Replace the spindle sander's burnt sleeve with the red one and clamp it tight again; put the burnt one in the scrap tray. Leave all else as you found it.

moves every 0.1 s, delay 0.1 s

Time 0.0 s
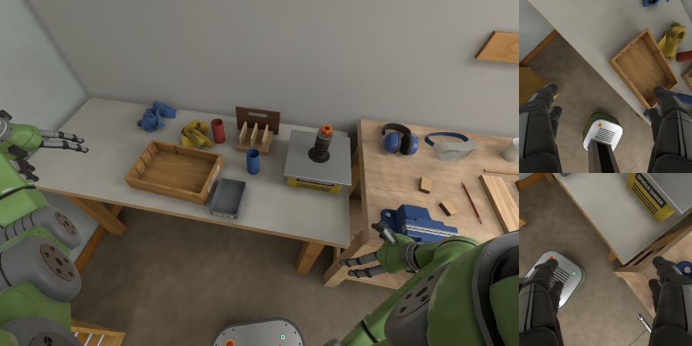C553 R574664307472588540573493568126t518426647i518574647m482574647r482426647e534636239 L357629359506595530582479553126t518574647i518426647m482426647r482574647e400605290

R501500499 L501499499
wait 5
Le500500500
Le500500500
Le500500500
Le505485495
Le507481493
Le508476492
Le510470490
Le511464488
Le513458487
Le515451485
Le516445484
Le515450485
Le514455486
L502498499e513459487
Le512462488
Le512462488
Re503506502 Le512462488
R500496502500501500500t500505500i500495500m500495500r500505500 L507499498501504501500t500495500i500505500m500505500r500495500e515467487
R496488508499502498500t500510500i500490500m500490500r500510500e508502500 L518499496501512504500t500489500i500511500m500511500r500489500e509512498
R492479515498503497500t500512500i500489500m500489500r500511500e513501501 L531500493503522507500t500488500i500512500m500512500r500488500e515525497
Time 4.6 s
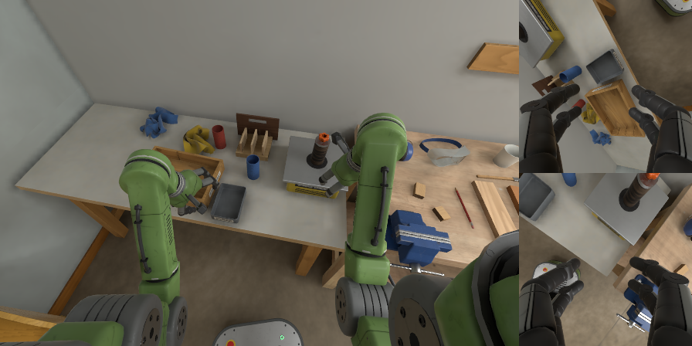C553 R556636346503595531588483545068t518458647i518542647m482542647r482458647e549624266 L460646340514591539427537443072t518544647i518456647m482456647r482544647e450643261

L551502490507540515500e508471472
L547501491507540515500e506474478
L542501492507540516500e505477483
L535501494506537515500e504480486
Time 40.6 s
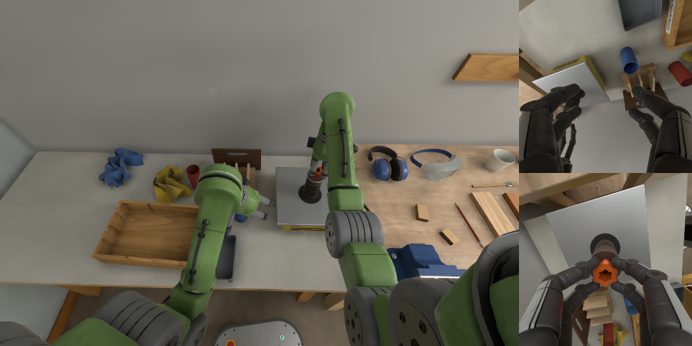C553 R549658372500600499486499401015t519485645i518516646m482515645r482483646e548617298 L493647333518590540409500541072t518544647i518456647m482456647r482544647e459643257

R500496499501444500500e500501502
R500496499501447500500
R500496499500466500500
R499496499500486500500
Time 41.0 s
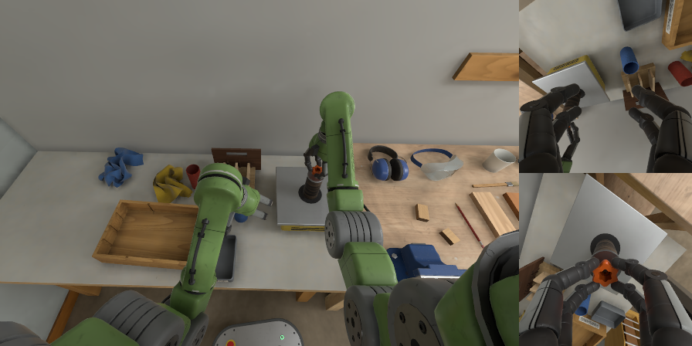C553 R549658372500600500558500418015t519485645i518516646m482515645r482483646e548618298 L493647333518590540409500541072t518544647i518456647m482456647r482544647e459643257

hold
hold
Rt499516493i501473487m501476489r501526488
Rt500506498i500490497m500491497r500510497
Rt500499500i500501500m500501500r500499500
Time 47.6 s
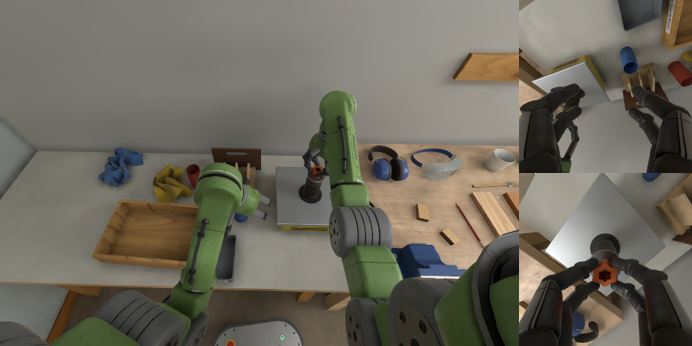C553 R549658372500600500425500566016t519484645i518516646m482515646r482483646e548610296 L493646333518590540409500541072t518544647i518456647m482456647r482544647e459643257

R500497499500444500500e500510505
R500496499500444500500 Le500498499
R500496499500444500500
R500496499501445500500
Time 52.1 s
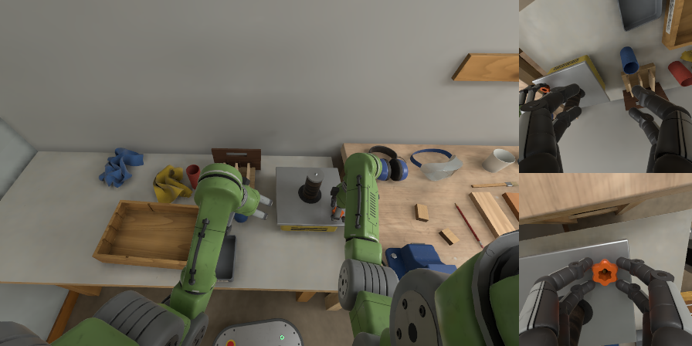C553 R571690350500600500483500401037t519473646i518526646m482526646r482473646e553628275 L493647334518590540409500541072t518544647i518456647m482456647r482544647e459643258

Rt500489500
hold
hold
hold
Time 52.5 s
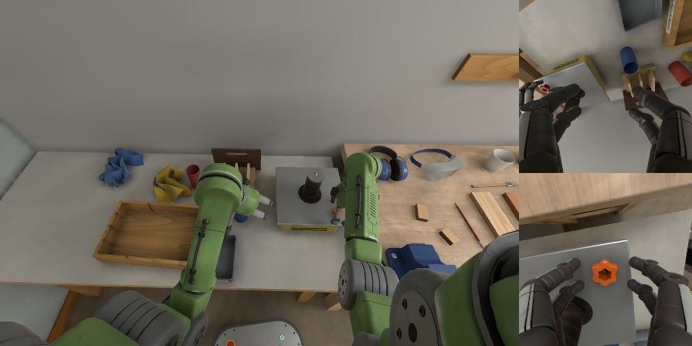C553 R571690350500600500483500401067t519459646i518541646m482541647r482459647e553628275 L493647334518590540409500541072t518544647i518456647m482456647r482544647e459643258

R499497499
R499487499e500500501
R499475499
R500464499
R500457499
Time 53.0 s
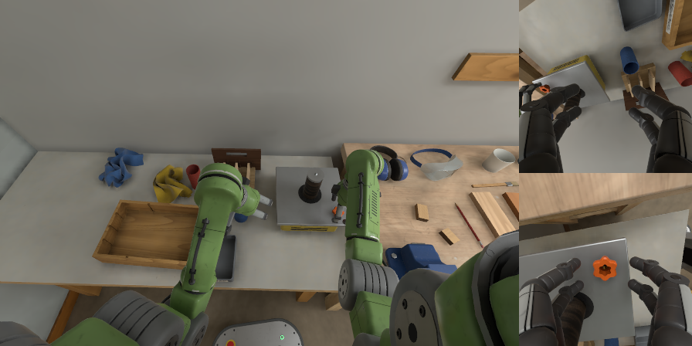C553 R570685350500600500483500401067t519459646i518542646m482542647r482458647e553627275 L493647334518590540409500541072t518544647i518456647m482456647r482544647e459643258

R499451499
R498449501
R491452507
R483458516
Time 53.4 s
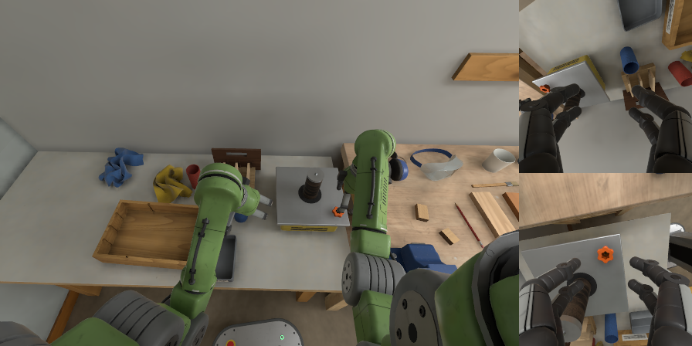C553 R570666350500600500483501401067t519458646i518542646m482542647r482458647e554620276 L493647334518590540409500541072t518544647i518456647m482456647r482544647e459643258

R474472526
R468486533
R466495533
R469499529
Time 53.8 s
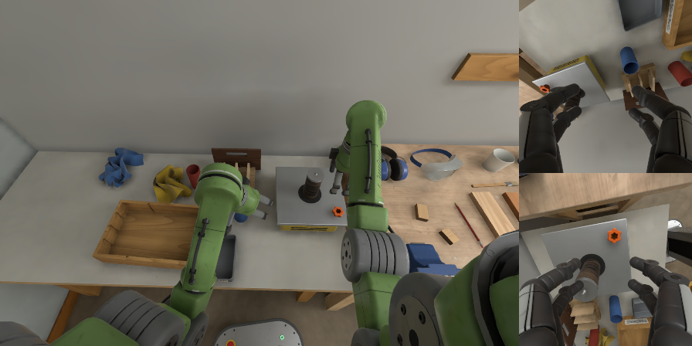C553 R561654360501600499483499401067t519458646i518542646m482542647r482458647e552611287 L493647334518590540409500541072t518544647i518456647m482456647r482544647e459643258

R476504522
R482509516
R489515509
R495519504
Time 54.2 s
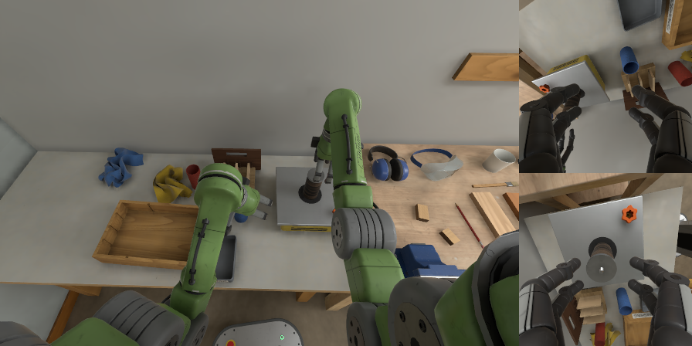C553 R550656370501600499483499401067t519458646i518542646m482542647r482458647e549609295 L493647334518590540409500541072t518544647i518456647m482456647r482544647e459643257

R498519501
R499517499
R500510499
hold
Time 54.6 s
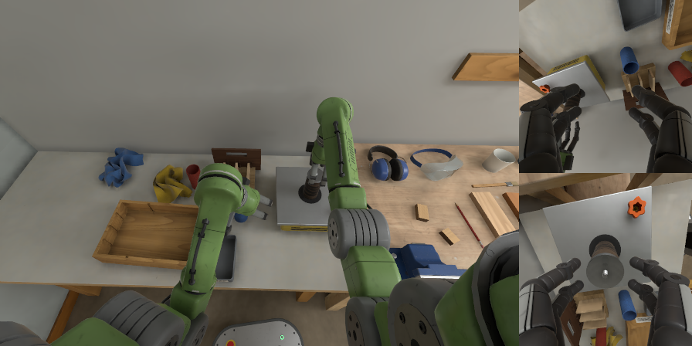C553 R549663372500600499483499401067t519458646i518542646m482542647r482458647e548612296 L493647334518590540409500541072t518544647i518456647m482456647r482544647e459643257

hold
hold
R499499498
Rt500503500i500497500m500497500r500503500
Rt500505500i500495500m500495500r500505500
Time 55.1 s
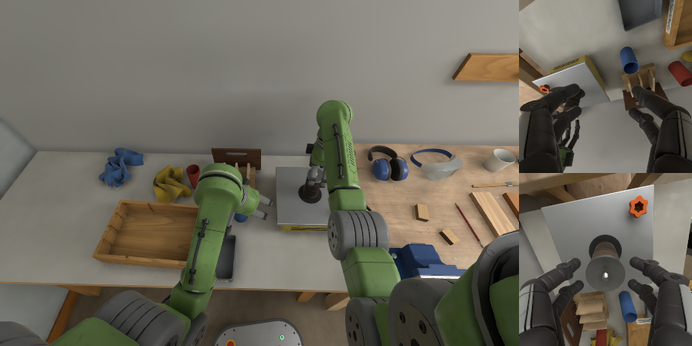C553 R549664372500600500483500401067t519458646i518542646m482542647r482458647e548613296 L493647334518590540409500541072t518544647i518456647m482456647r482544647e459643258

hold
Rt500505500i500495500m500495500r500505500
Rt500505500i500495500m500495500r500505500
Rt500505500i500495500m500495500r500505500
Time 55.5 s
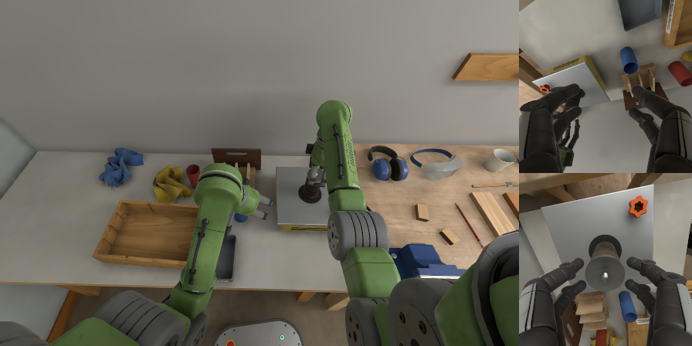C553 R549664372500600500483500401058t519463646i518537646m482537647r482463647e548613295 L493647334518590540409500541072t518544647i518456647m482456647r482544647e459643257

Rt500505500i500495500m500495500r500505500
Rt500505500i500495500m500495500r500505500
Rt500505500i500495500m500495500r500505500
Rt500505500i500495500m500495500r500505500
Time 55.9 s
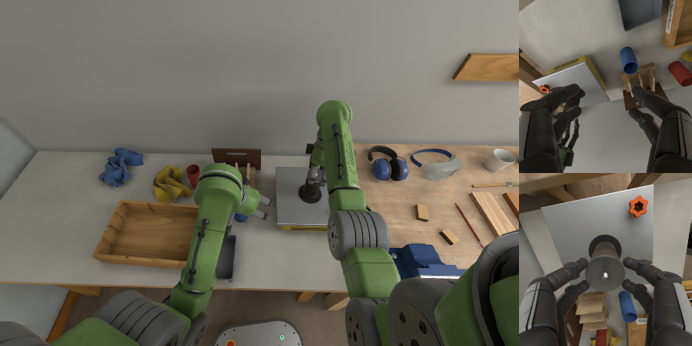C553 R549664372500600500483500401046t519470646i518532646m482532647r482468647e548613295 L493647334518590540409500541072t518544647i518456647m482456647r482544647e459643257

R499498499t499500500i500499500m500499500r500501500
R499491499t500509497i500486496m500486496r500514496
R500484499t500519494i500473491m500472490r500528490
R502480498t500526490i500464485m500463484r500537484
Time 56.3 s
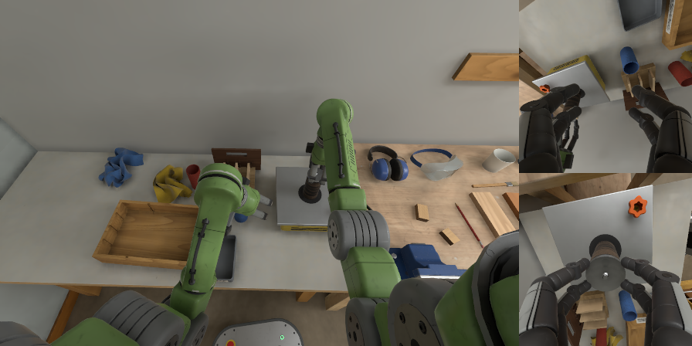C553 R549662372500600500483500401040t518472646i518528646m482529646r482471646e548612296 L493647334518590540409500541072t518544647i518456647m482456647r482544647e459643257

R504480496m500465486
R514485492r500535486
R525492488t499523491r500534486
R536496483
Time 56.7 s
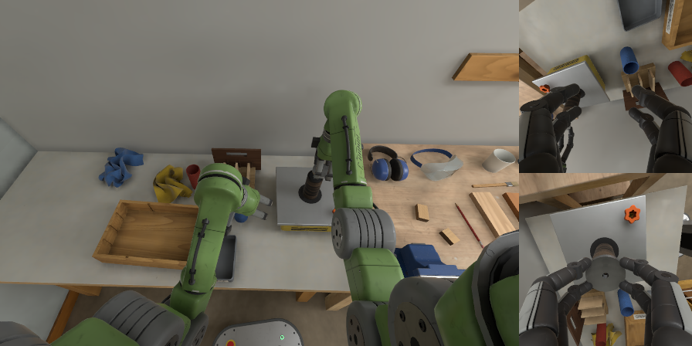C553 R553656370500600500483500401037t519474646i518527646m482527646r482473646e549609295 L493647334518590540409500541072t518544647i518456647m482456647r482544647e459643257

R543497480 L502499499
R548498478 L510499505500501500500
R550497477 L520501511500502500500
R551498477 L529504518500504500500
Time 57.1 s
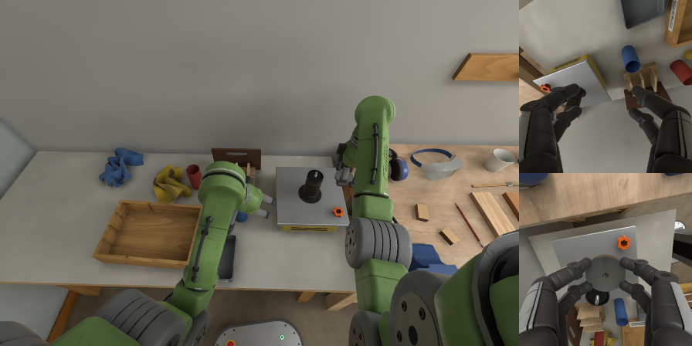C553 R572655362500600500483500401037t519474646i518527646m482527646r482473646e555611290 L496647335518590540409500542072t518544647i518456647m482456647r482544647e460643259

R549497478 L535506521501505500500
R545498479 L539506524501505499500
R539497481 L542507525501505499500
R530498485e511504498 L543507526501505499500
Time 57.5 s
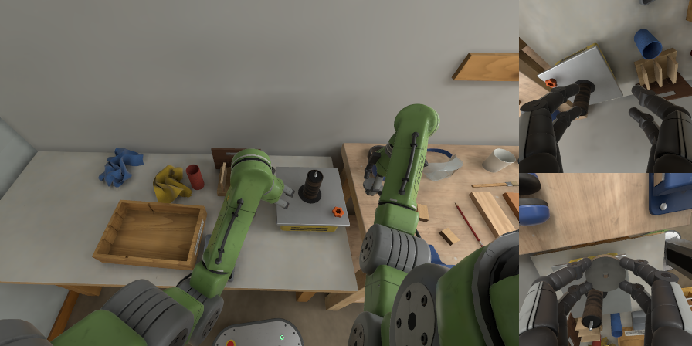C553 R592654354500600500483500401037t519474646i518527646m482527646r482473646e562611285 L511650345521590538412500548072t518544647i518456647m482456647r482544647e466640266

R521498489 L543506526501505500500e522484522
R511499493 L542506526501505499500
L542506526501506499500
L539512523501506499500
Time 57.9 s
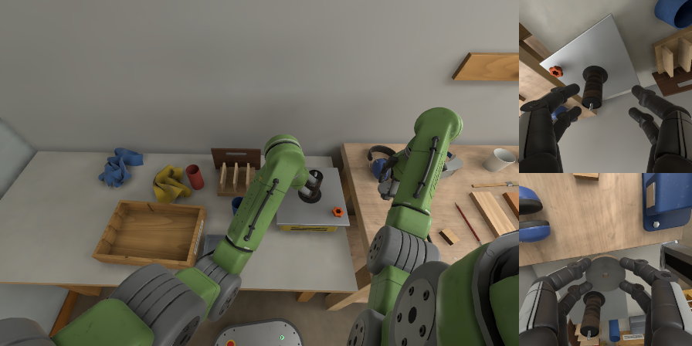C553 R600654350500600500483500401037t519474646i518527646m482527646r482473646e565611284 L529653356523590536416500554072t518544647i518456647m482456647r482544647e475633275

L535513523502505499500
R499498499 L527518519
L520521516
L514525513501501499500
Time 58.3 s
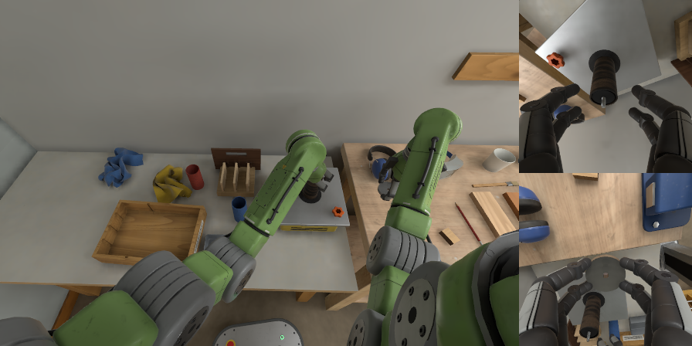C553 R600654350500600500483500401037t519474646i518527646m482527646r482473646e565612284 L543660366525590535419500559072t518544647i518456647m482456647r482544647e483625283

L510527511
L506524509
L504519507
L501510503
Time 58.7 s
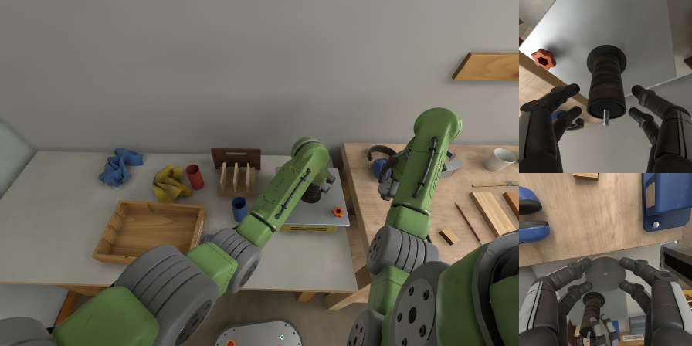C553 R600654350500600500483500401037t519474646i518527646m482527646r482473646e565612284 L548670371526590535420500560072t518544647i518456647m482456647r482544647e486620286

hold
hold
L499499499
hold
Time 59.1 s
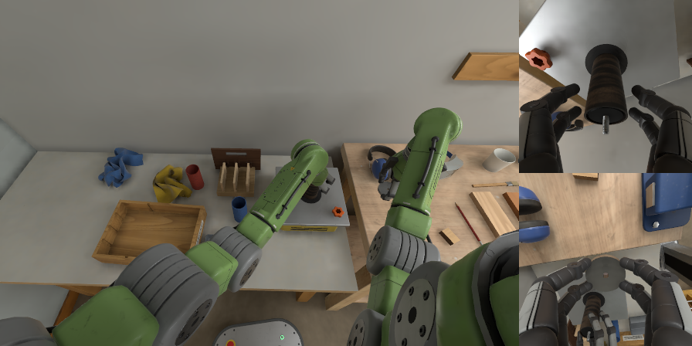C553 R600654350500600500483500401037t519474646i518527646m482527646r482473646e565612284 L548672371526590536420500559072t518544647i518456647m482456647r482544647e486620286

L499499499
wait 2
L499500498
L498500497
L498500497
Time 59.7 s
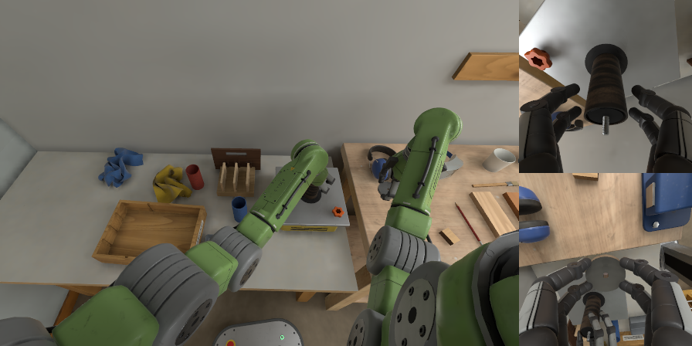C553 R600654350500600500483500401037t519474646i518527646m482527646r482473646e565612284 L548673371526590536420500559072t518544647i518456647m482456647r482544647e486620286

hold
hold
R499501498 L499501499t500496500i500505500m500505500r500496500
Lt500495500r500495500
Li500505500m500505500r500495500
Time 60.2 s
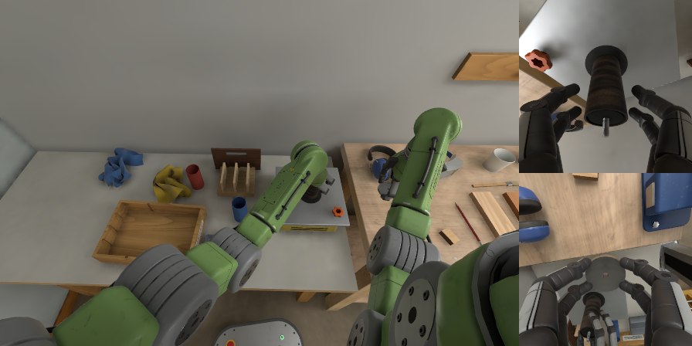C553 R600654350500600500483500401037t519474646i518527646m482527646r482473646e565612284 L548673371526590536420500559070t518543647i518457647m482457647r482543647e486620286

Lt500495500i500505500m500505500r500495500
Lt500495500i500505500m500505500r500495500
Lt500495500i500505500m500505500r500495500
Lt500495500i500505500m500505500r500495500
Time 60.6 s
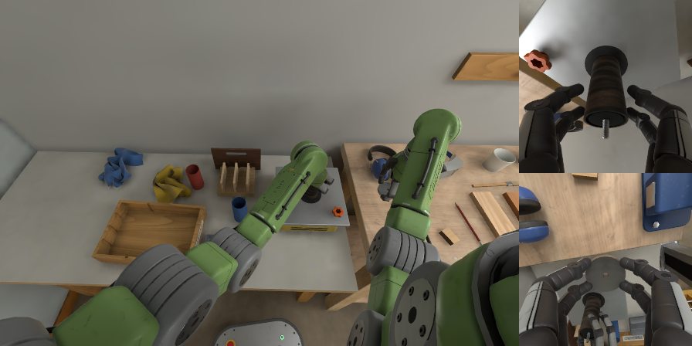C553 R600654350500600500483500401037t519474646i518527646m482527646r482473646e565612284 L548673371526590536420500559058t518537647i518463647m482463647r482537647e486620286

Lt500494500i500505500m500505500r500495500
Ri501466486m501466487r501534486 Lt500494500i500505500m500505500r500495500
Ri501466486m501466487r501534486 Lt500494500i500505500m500505500r500495500
Ri501466486m501466487r501534486 Lt500497500i500505500m500505500r500495500
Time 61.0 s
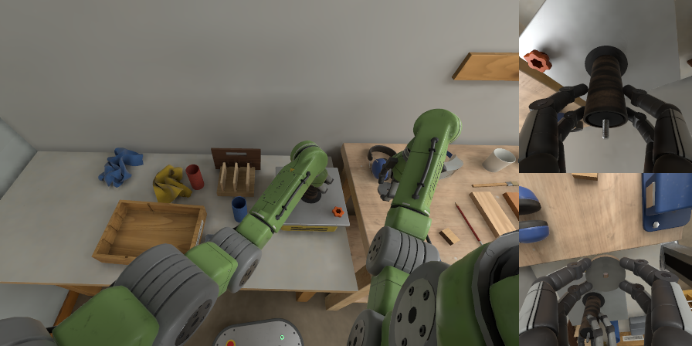C553 R600654350500600500483500401037t519474646i518527646m482527646r482473646e565612284 L548673371526590536420500559046t518530647i518468647m482468647r482532647e486620286

Ri501466485m501466486r501534486 Lt500500499i500505500m500501500r500500499
Ri501466485m501466486r501534486 Lt500493498i500507498m500508498r500492498
Ri501466485m501466486r501534486 Lt500487496i500516495m500517495r500483495
Ri501466486m501466486r501534486 Lt500481494i500523492m500525492r500474492
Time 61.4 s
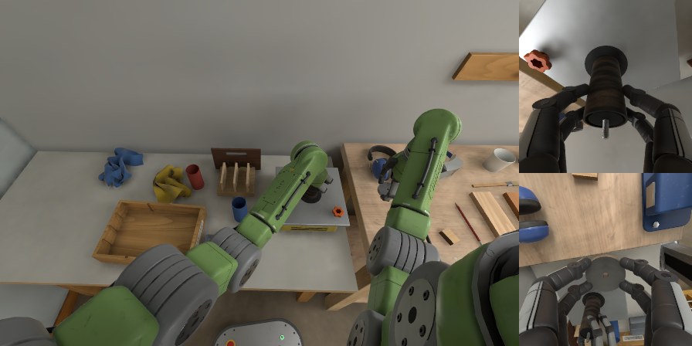C553 R600654350500600500483500401037t519474646i518527646m482527646r482473646e565612284 L548673371526590536420500559042t518529647i518471647m482470647r482531646e486620286

Ri501466486m501466486r501534486 Lr500476493
Ri501466486m501466486r501534486 L499495498
Ri501466486m501466486r501534486 L499486498
Ri501466486m502466486r502534486 L499476498
